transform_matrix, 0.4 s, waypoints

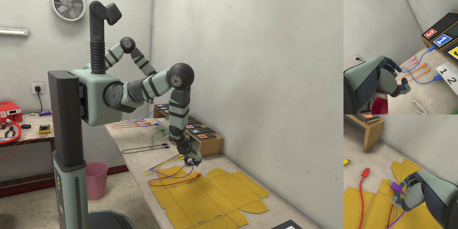R 329 -406 70, 11 19 -98, 84 -54 -1, 5, tips 15 26 91, 15 50 92, 6 37 53, -8 36 47. L 482 180 192, 12 0 -99, -3 -100 0, 11, tips 14 -23 90, 15 -56 92, 5 -36 62, -8 -34 55. Base. Camera -371 -1027 647, 62 71 -33, 77 -64 8
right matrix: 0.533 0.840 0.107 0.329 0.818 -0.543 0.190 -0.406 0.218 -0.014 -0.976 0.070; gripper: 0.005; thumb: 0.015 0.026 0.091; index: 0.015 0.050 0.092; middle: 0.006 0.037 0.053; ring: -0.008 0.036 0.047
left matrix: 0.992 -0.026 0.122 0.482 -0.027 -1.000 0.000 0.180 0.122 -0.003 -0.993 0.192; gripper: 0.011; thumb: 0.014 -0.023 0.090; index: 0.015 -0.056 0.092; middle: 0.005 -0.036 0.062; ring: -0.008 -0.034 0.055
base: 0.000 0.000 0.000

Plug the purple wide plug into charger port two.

right matrix: 0.456 0.885 0.092 0.321 0.864 -0.466 0.192 -0.427 0.213 -0.008 -0.977 0.073; gripper: 0.000; thumb: 0.017 0.043 0.081; index: 0.018 0.034 0.082; ring: -0.008 0.035 0.048
left matrix: 0.992 -0.026 0.123 0.482 -0.026 -1.000 0.000 0.180 0.123 -0.003 -0.992 0.193
